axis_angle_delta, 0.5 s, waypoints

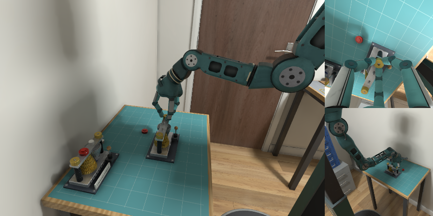R 515 -113 104, 7 -1 -100, -99 12 -7, 18, tips 0 -17 152, 15 9 152, -14 8 152. Base. Camera 419 497 461, 16 -87 -47, -98 -20 3

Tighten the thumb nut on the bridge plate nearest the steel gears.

position: 0.1 -0.1 0.5; rotation: -0.10 0.01 0.99 7.3; gripper: 1.8; thumb: 0.0 -0.1 0.0; index: 0.1 0.0 0.0; middle: -0.1 0.0 0.0
base: 0.0 0.0 0.0
